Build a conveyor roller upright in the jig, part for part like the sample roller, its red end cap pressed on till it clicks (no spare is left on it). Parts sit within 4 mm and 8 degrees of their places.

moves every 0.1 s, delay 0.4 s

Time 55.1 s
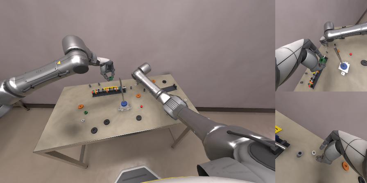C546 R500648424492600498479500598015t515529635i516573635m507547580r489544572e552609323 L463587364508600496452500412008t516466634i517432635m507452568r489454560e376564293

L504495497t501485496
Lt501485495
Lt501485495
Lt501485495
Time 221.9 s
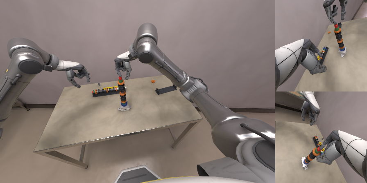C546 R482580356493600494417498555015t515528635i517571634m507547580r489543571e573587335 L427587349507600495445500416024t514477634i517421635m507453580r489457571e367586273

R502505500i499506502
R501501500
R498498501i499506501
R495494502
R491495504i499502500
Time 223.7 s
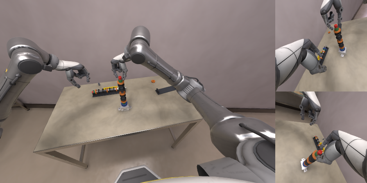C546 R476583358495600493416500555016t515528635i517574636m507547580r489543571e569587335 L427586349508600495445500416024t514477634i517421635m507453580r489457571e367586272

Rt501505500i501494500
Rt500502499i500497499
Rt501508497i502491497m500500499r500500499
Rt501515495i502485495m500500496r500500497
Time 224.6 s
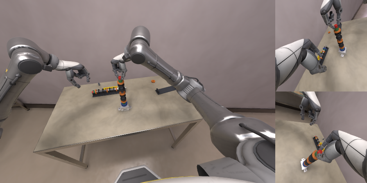C546 R476583358495600493416500555004t516536634i517565636m507547579r489543570e569587335 L427586349508600495445500416024t514477634i517421635m507453580r489457571e367586272

R502495499t502518494m500500497r500501497
Rt502518494m500500497r500501497
Rt502517494m500500497r500501497
Rt502517494m500500497r500501498
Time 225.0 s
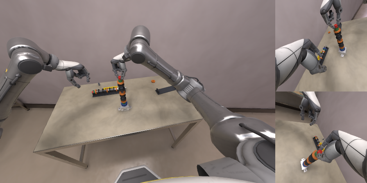C546 R476583358495600493416500555003t516536634i518564636m507547574r489543566e569587335 L427586349508600495445500416024t514477634i517421635m507453580r489457571e367586272

Rt502517494m500501498
Rt502517494m500501498r500502499
R501500498t502517494
R501501498t502517494
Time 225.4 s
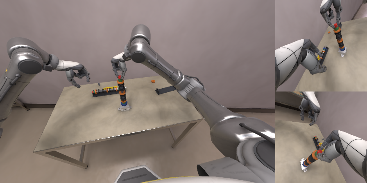C546 R477582358495600493416500555003t516536634i518564636m507547570r489545562e569586336 L427586349508600495445500416024t514477634i517421635m507453580r489457571e367586272

R501501499t502517494
R501501499t501511496i501489496
R501500499t500503499i500497499
Rt500499500i500501500
hold
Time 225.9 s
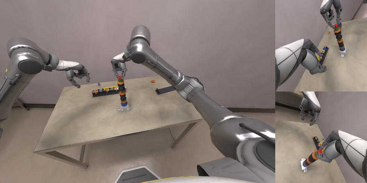C546 R477583358495600493416500555004t516536634i518564636m507548568r489547560e569587335 L427586349508600495445500416024t514477634i517421635m507453580r489457571e367586272

Ri500501500
Rt500499500
Rt500496500i500503500
Rt499492500i500508500m500499505r500498504
Ri499507500r500499506
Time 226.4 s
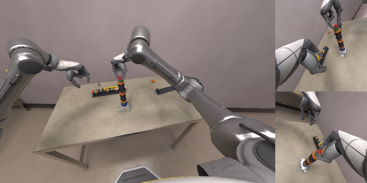C546 R476583358495600493416500555007t516535634i517567636m507548568r489547560e569587335 L427586349508600495445500416024t514477634i517421635m507453580r489457571e367586272

Rt499496500m500498508r500499506
Rm499500507r500499506
Rm499500503r500498505
R501497499t500501500m500500502
R501492499m500500502
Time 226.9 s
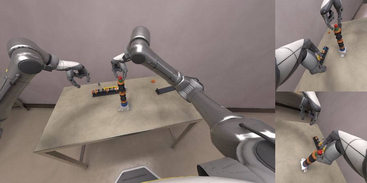C546 R476583358495600493416500555016t515528634i517573636m507547571r489545564e569587335 L427586349508600495445500416024t514477634i517421635m507453580r489457571e367586272

R502486501r500500501
R506482506m500501502
R511481513t500498500i500501500m500501502
R518484524t499495500i500504500
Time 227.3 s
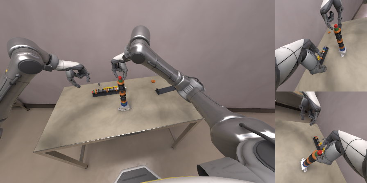C546 R476582358495600493416500555017t515527634i516575636m507546577r489543571e569587336 L427586349508600495445500416024t514477634i517421635m507453580r489457571e367586272

R523488533t499492500i500508500
R525489536t498490500i499510500
R526489536t498490500i499510500
R526490535
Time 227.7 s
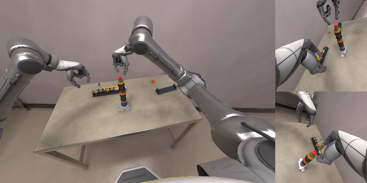C546 R479575363496600493416500554018t515527634i517575636m507547580r489543571e569582338 L427586349508600495445500416024t514477634i517421635m507453580r489457571e367586273

R524490533i500503499
R519492526
R513494518
R507497508
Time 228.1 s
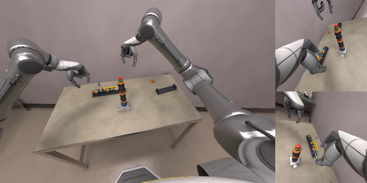C546 R490571379496600492416501554035t513516634i516587636m507547580r489543571e574576338 L427586349508600495445500416024t514477634i517421635m507453580r489457571e366586272

hold
hold
hold
hold
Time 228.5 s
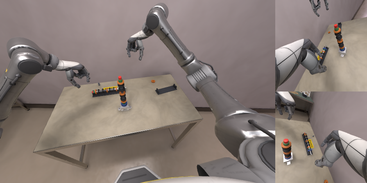C546 R497568390495600492416501554038t512514634i516588635m507547580r489543571e577571339 L427586349507600495445500416024t514477634i517421635m507453580r489457571e366586272

hold
hold
hold
hold
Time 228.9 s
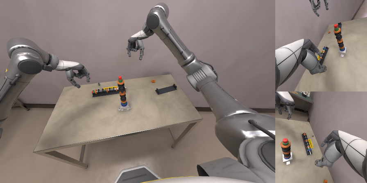C546 R497568390496600493416500555038t512514634i516588635m507547580r489543571e577571339 L427586349507600495445500416024t514477634i517421635m507453580r489457571e366586272

hold
hold
hold
hold
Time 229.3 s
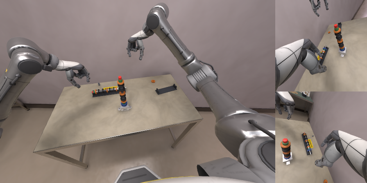C546 R497568390496600493416500555038t512514634i516588635m507547580r489543571e577571339 L427586349507600495445500416024t514477634i517421635m507453580r489457571e366586272

hold
hold
hold
hold
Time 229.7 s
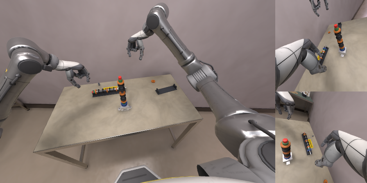C546 R497568390496600493416500555038t512514634i516588635m507547580r489543571e577571339 L427586349507600495445500416024t514477634i517421635m507453580r489457571e366586272

done
